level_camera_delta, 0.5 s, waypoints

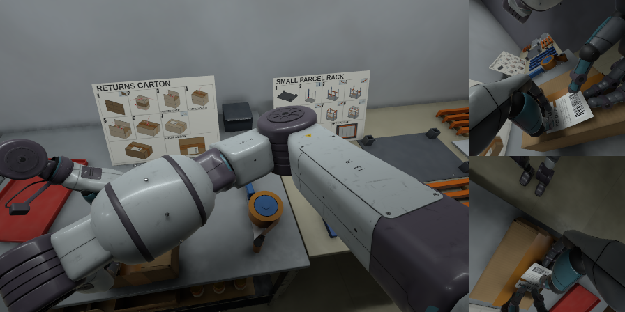R -290 548 215, -19 50 84, -11 84 -53, 22, tips 21 37 153, 30 79 155, 6 80 155. L -310 570 320, 2 100 1, -95 3 -30, 15, tips 23 -41 153, 30 -76 154, 6 -76 155. Base. Head -8 49. Camera 755, 0 75 66, 100 0 0

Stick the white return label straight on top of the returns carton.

R503496475500500500499t500500500i500500500m500500500 L499506501501500499505t495505501i500500501m500501500 B500500500
